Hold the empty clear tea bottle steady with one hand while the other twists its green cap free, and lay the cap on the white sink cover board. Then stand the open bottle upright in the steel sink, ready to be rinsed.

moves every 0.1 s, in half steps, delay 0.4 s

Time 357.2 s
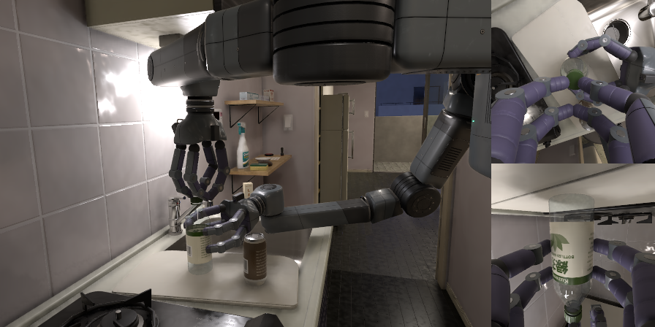C509 R475574429432513428573500432050t522464675i522534675m478534675r478464675e625565477 L477546424496600504568499573011t521515673i522485672m478494671r478507671e521485325

hold
hold
hold
hold
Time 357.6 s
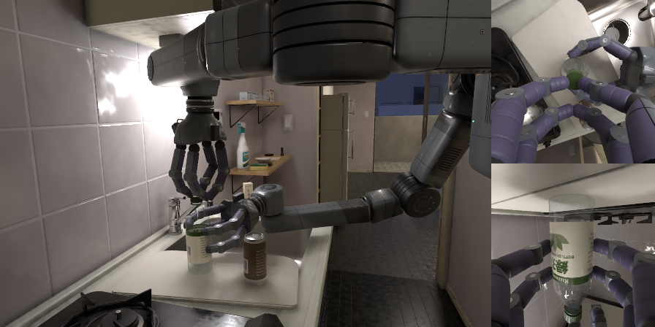C509 R475574429432513428573500432050t522464675i522534675m478534675r478464675e625565477 L477546424496600504568499573011t521515673i522485672m478494671r478507671e521485325

hold
L498552496t501480492i500528488m500520489r500479489
L499538498t501485494i500522492m500514493r500486493
L498524501t501488496i500517495m500510496r500490496
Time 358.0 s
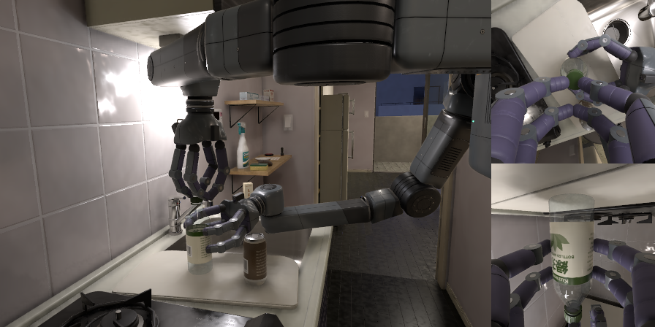C509 R475574429432513428573500432050t522464675i522534675m478534675r478464675e625565477 L477546424496600504568499573011t521515673i522485672m478494671r478507671e521485325

L501510502t501490497i500514496m500507497r500493497
L501502502t501492498i500511497m500504498r500496498
L502498504t500493498i500510498m500503499r500497499
L503498503t500494498i500508498m500502499r500498499
